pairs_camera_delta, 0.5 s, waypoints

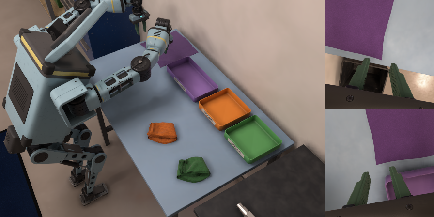R -6 -323 1911, -3 56 83, 86 -40 30, 37. L -133 -482 2057, 10 73 68, -86 40 -31, 38. Base. Camera 2167, -3 -65 -76

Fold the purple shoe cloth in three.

R: position x=-5 y=+53 z=+74 rotation rx=+0.6 ry=+1.2 rz=-0.4 | L: position x=+4 y=+59 z=+67 rotation rx=+0.6 ry=+1.1 rz=-0.3 grip=-3 | base forward=+0 left=+1 turn_left=+0.0
